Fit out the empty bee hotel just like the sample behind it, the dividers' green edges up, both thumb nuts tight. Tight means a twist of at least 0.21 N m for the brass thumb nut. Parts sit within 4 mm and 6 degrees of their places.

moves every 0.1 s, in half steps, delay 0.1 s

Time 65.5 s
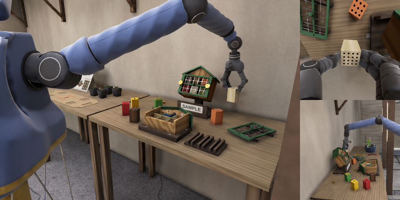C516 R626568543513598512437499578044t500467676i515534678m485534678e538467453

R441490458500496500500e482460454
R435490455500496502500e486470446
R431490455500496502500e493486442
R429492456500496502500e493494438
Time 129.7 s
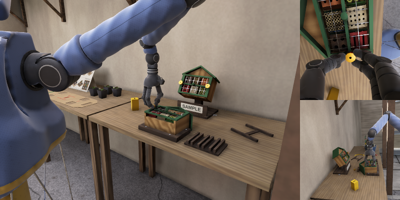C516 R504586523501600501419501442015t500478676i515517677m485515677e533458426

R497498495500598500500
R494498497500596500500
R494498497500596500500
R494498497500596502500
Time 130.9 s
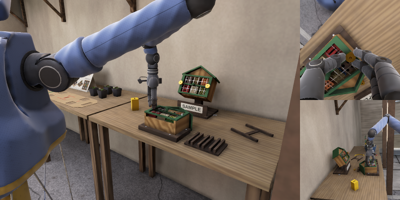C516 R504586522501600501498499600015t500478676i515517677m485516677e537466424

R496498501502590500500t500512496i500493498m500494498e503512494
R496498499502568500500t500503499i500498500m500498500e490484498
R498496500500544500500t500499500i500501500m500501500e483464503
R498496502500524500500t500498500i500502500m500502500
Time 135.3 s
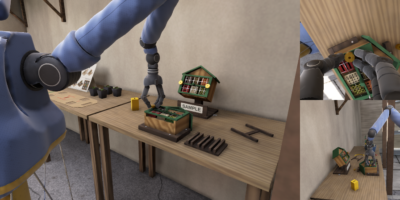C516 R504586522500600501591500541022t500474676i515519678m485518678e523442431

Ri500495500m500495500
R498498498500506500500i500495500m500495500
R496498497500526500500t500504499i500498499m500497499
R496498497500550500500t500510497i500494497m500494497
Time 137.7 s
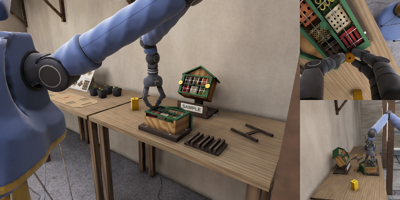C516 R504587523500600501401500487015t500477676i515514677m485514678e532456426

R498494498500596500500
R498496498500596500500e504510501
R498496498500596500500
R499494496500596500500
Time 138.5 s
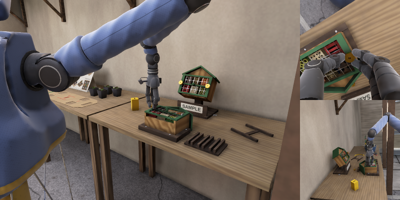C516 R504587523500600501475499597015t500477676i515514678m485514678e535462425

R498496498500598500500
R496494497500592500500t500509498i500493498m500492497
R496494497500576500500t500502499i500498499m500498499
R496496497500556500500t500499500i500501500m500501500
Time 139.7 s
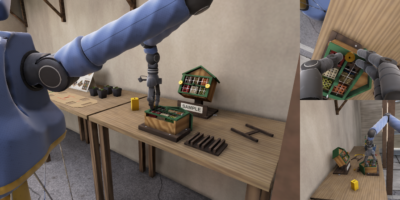C516 R504586522500600501508499600035t500471676i515528678m485528678e536462425

R498496500500404500500e493488503
R498498500500404500500
R496498497500404498500
R496498497500404498500
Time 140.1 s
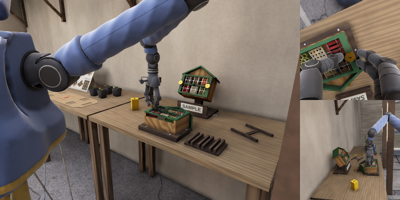C516 R504586523500600501448499585034t500471676i515528678m485528678e534460425

R498496498500404500500
R498496498500404500500e491488502
R498496500500404498500
R496496499500404498500
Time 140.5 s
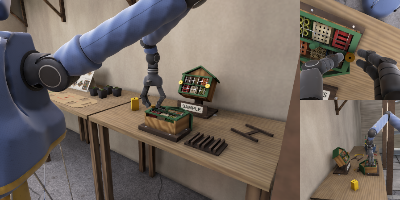C516 R504586522500600501402500521034t500471676i515528678m485528678e532456426

R496496499500404500500
R498498498500404500500
R498498498500404498500
R498496500500404498500e493486505
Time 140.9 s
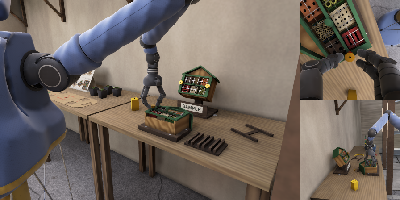C516 R504586522500600501409500458034t500471676i515528678m485528678e532455426

R498496500500404500500
R496496497500404500500
R496498497500404498500
R498496498500404498500
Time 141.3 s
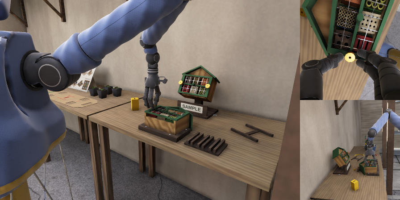C516 R504586522500600501460501408034t500471676i515528678m485528678e530451427

R498496500500404500500e491488504
R498496500500404500500
R496498497500404500500
R496498497500404500500
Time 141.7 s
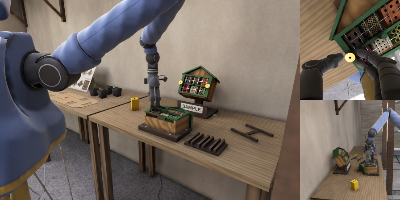C516 R504586523500600501539501408034t500471676i515528678m485528678e527448428

R498496498500404498500
R498496500500406498500e491488504
R496496499500404500500
R496498499500404500500
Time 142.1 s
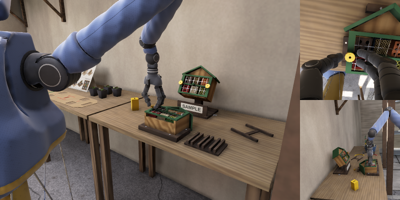C516 R504586522501600501586500449034t500471676i515528678m485528678e526445429

R498498498500404500500
R498498498500408500500t500504501i500496500m500495500
R498496500500422500500e495490505
R498498500500446498500t500504500i500495500m500495500
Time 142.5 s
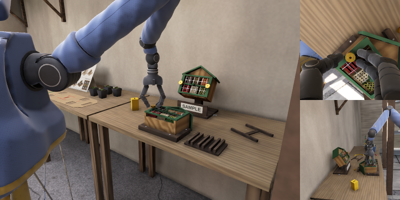C516 R504586522500600501598500518033t500472676i515527678m485527678e524443430

R498498498500476498500t500506500i500496500m500495500
Ri500496500m500495500
R498496498500502500500t500501500i500496500m500495500
Rt500499499i500496500m500495500
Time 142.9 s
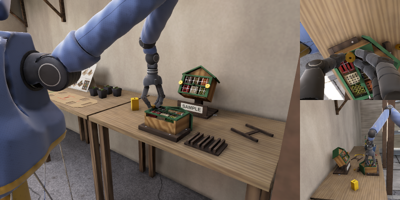C516 R504586522501600501591499541021t500477677i515522678m485521678e523442431

R498498500i500496500m500494500
Ri500496500m500499499
R496498497500510500500i500495500m500500499
R496496497500530500500i500495500
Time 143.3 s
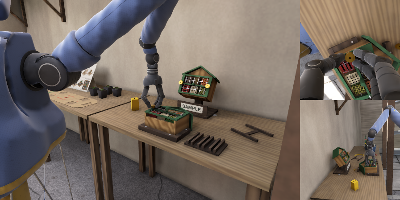C516 R504587523501600501592499540019t500476676i515517678m485517678e523442431

R496496499500554500500t500504499i500498499m500495499
R496498497502576500500t500509497i500494497m500491497
R498498498502590500500t500514495i500491496m500487496
R498496498500596502500t500513495i500490496m500487496e511516494
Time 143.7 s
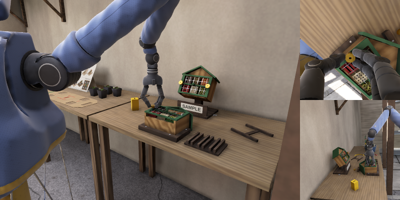C516 R504587523501600501600499504016t500478676i515515678m485517678e525444430

R496496497500598502500t500514495i500490496
R496496497500598500500
R496496497500596500500
R496496497500596500500e509514496
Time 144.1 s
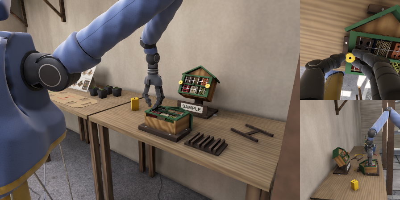C516 R504587523500600501578501437014t500478676i515514677m485515678e527447429

R496496497500596500500
R496496497500596500500
R496496497500598500500
R494496497500596500500e511516496
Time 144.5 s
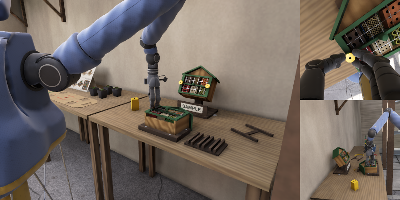C516 R504587523500600501516501401014t500478676i515514677m485515678e528449428

R494496497500596500500
R496496497500596500500
R496496499500598500500e509516496
R496496499500596500500
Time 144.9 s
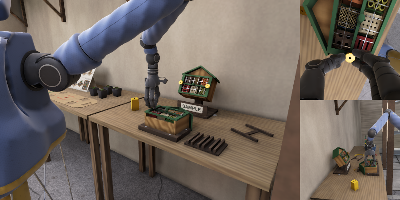C516 R504587522500600501446501416014t500478676i515514677m485515678e530452427

R496496499500596500500
R496496499500596500500
R496496499500596500500e509514498
R496496499500596500500
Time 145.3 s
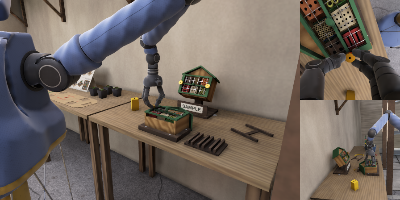C516 R504587522500600501404500473014t500478676i515514677m485515678e532456426

R496496499500596498500
R496496499500596500500
R496496499502598500500e507516495
R498496500500598500500
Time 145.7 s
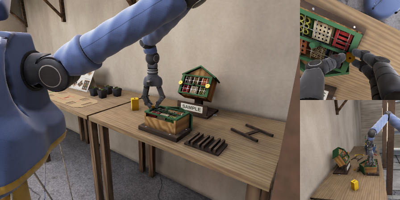C516 R504587522500600501410500543014t500478676i515514677m485515678e534458426

R498496500500596500500
R498496500500594500500i500492497m500488495
R498496500502596500500
R498496500500596500500e507514495
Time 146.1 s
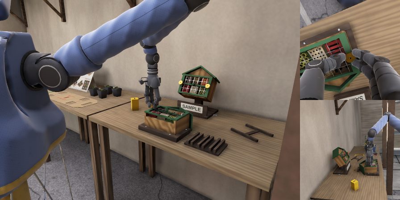C516 R504587522500600501461499592014t500478676i515514677m485515678e535461425

R498496500500598500500
R498496500500596500500
R498496500502588500500t500508497i500495498m500493497
R498496498500572500500t500501500i500499500m500499500e505508497
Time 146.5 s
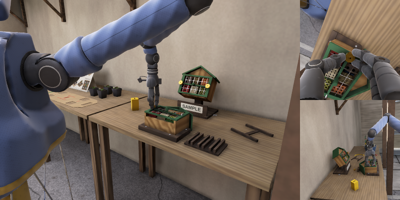C516 R504587522500600501532499595014t500478676i515514678m485515678e536464425

R498496498500552500500t500499500i500502500m500501500
R496496499500528500500t500498500i500503500m500502500
R496496497500498500500t500497500i500504500m500504500
R498494498500466500500t500493500i500511500m500510500
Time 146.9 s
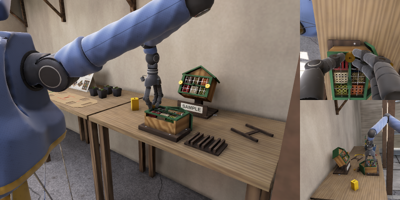C516 R504587523500600501566499575018t500476676i515516678m485517678e537465425

R498494500500438500500i500511500m500511500
R496496499500418500500t500497500i500508500m500507500
R496498497500408498500t500501500i500503500e494488499
R498498498500404498500
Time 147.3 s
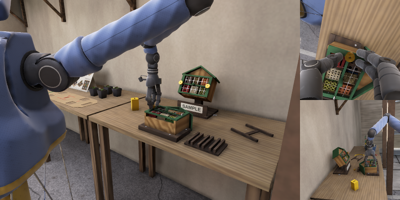C516 R504586523500600501531499595035t500470676i515527678m485527678e536464425

R498496500500402500500
R498496500500404500500
R498496498500404500500
R498496498500404498500e493488503
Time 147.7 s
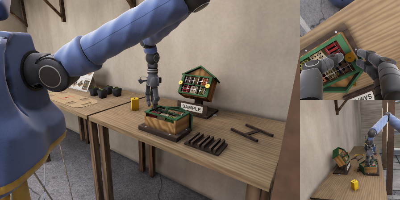C516 R504586523500600501460499592034t500471676i515527678m485528678e535461425

R498498500500404498500
R496498499500404500500
R498496498500404500500
R498496498500404498500e492488500
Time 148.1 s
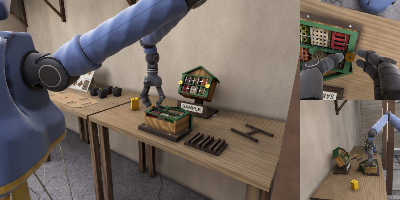C516 R504586523500600501406500534034t500471676i515527678m485528678e533457425

R498496498500404498500
R498496500500404500500
R498496500500404500500
R498498500500404498500e493488505
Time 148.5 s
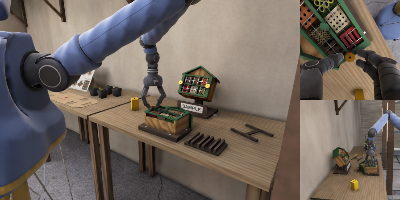C516 R504586522500600501404500472034t500471676i515527678m485528678e532455426

R496498497500404498500
R496496497500402500500
R498496498500404500500
R498496500500404500500
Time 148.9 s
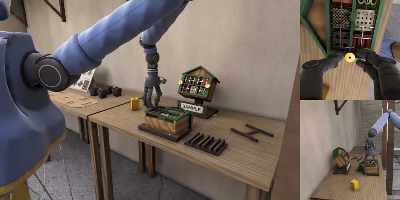C516 R504586522500600501447501415034t500471676i515527678m485528678e530452427

R498498500500404498500e493488505
R498498500500404498500
R496496497500404500500
R496496497500402500500
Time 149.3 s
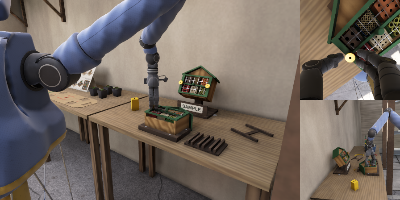C516 R504586523501600501516501401034t500471676i515527678m485528678e528449428

R498496498500404500500e493488503
R498498498500406500500
R498498500500404498500
R498498500500404498500
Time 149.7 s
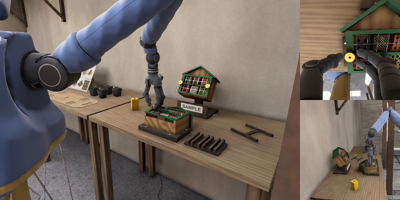C516 R504586522500600501583500445034t500471676i515527678m485528678e526445429

R498496498500404500500
R498496498500404500500e491490502
R498496500500412500500t500504500i500495500m500494500
R496498499500426500500
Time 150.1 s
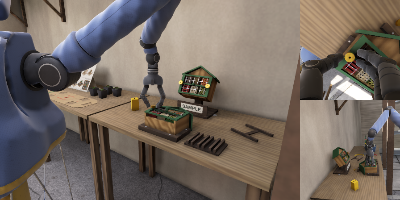C516 R504586522500600501600500505034t500471676i515527678m485528678e524443430

R498498498500450500500t500505500m500494499
R498498498t500504500i500495500m500494499
R498498498500500500500t500499500i500495500m500495500
Rt500499500i500495500m500496500
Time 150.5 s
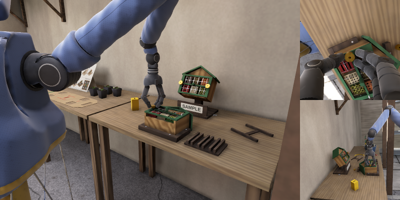C516 R504586523500600501591500542024t500475677i515522678m485521678e523442430

Ri500495500m500496500
Ri500495500m500495500
Ri500495500m500495500
R496496499500512500500t500503499i500499499m500499499
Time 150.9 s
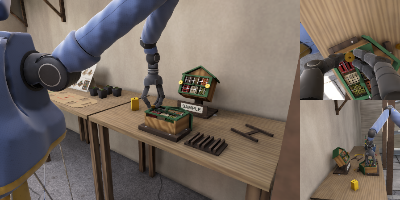C516 R504587522500600501591500540020t500474677i515517678m485516678e524442430

R496498499500534500500t500509497i500495497m500495497
R496498497500560500500t500515495i500491496m500490496
R496496497500580500500t500515495i500489496m500488496e509512494
R498496498500592500500m500489496
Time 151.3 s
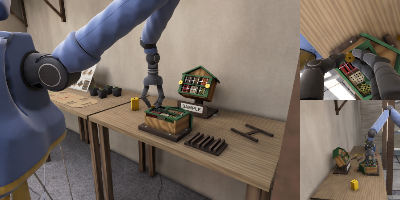C516 R504587522500600501599500517015t500477676i515515677m485515677e525443430

R498496500500596500500
R498496500500596498500
R498496500500596498500e511512494
R498496500502598500500
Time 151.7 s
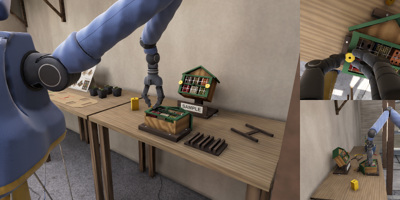C516 R504587522500600501586500449014t500477676i515514677m485514678e526446429

R498496500502596500500
R498496500500596500500
R498496500500596500500e509514498
R498496500500596500500
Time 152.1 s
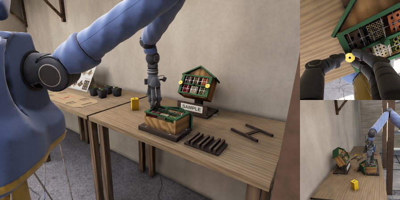C516 R504587522500600501530501405014t500477676i515514677m485514678e528449428

R498496500500598500500
R498496500500598500500
R498496498502598500500
R498496498502596500500e507514493
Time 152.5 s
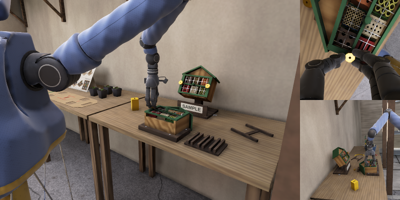C516 R504587522500600501459501409014t500478676i515514677m485514678e530452428

R498496498500594500500
R498496500500596500500
R498496500500598500500
R498496498500598500500
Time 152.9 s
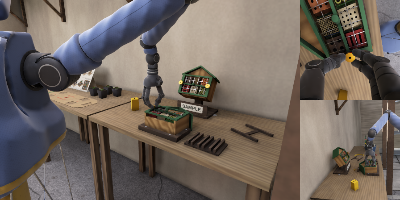C516 R504587522500600501406500467014t500478676i515514677m485514678e532456426

R498496498500598500500e507514497
R498496500500596500500
R498496498500596500500
R498496498500596500500
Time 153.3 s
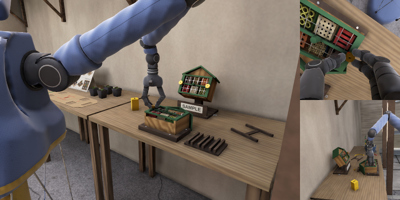C516 R504587522500600501405500530014t500478676i515514677m485514678e533457426

R498496498500596500500
R498496498500596500500e505512497
R498496498500596500500
R498496498500596500500
